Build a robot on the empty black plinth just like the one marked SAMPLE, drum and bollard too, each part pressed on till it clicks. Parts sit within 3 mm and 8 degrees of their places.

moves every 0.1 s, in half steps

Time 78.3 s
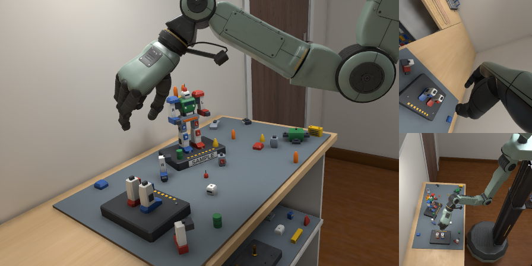C521 R464553417466588533432502426032t519521648i519592650m508552589r487548580e577535405

R540528555491548495500
R538534554488552495500
R535536551488556495500
R534534550490558497500
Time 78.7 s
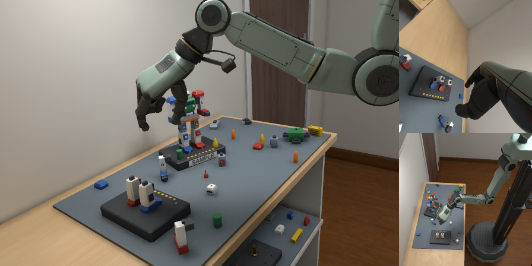C521 R474560430485593534408500461034t519519648i519593650m508552589r487548580e585537404

R534534547490558497500
R532532546490560499500
R531532547489560501500
R532532546489560504500
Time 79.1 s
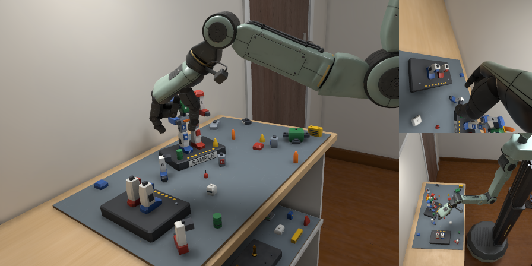C521 R482568441501596528400499506034t519519648i519593650m508552589r487548580e590538402

R532532546489560504500
R532530546490560505500
R532530546490560505500
R534532547492560506500
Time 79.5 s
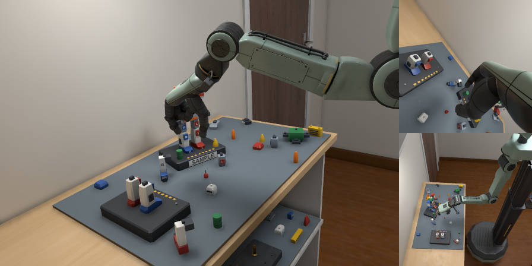C521 R488574449507598519411498545034t519519648i519593650m508552589r487548580e592538402

R535534548494558508500
R538536548492558509500
R539536549494558510500
R540536552497558510500
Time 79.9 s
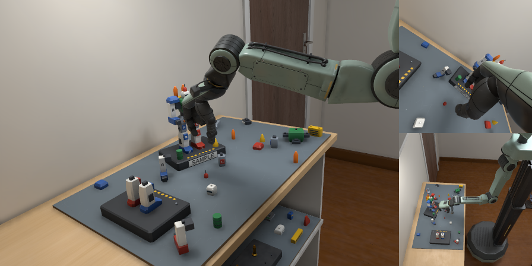C521 R497583461506600507444497583034t519519648i519593650m508552589r487548580e594538402

R541538553498556509500
R541540551498550509500
R539544546501542508500
R535544543500532506500
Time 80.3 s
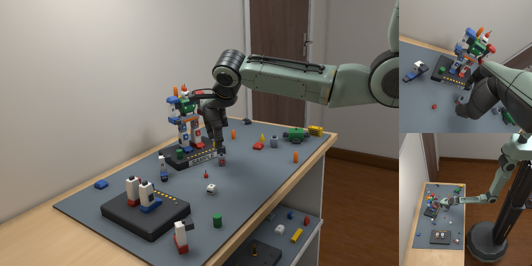C521 R505590471501600504476497597034t519519648i519593650m508552589r487548580e594538403

R524538531500520503500
R516532519
R508520509
R503510503
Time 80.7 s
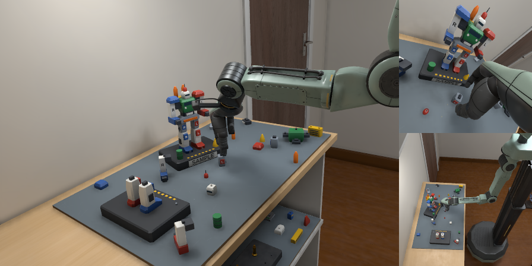C521 R510598477499600504488496599034t519519648i519593650m508552589r487548580e593538404

hold
hold
hold
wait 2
R502514501503502500500t500505500i500497500
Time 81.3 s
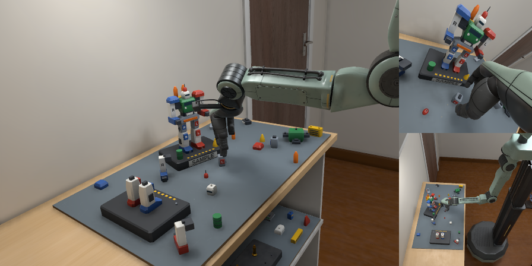C521 R510599477499600504488496599034t519519648i519593650m508552589r487548580e593538404

R502530501503504500500t500506500i500495500
R499538502
R499538502500502500500t500504500i500496500
R500530500i500496500
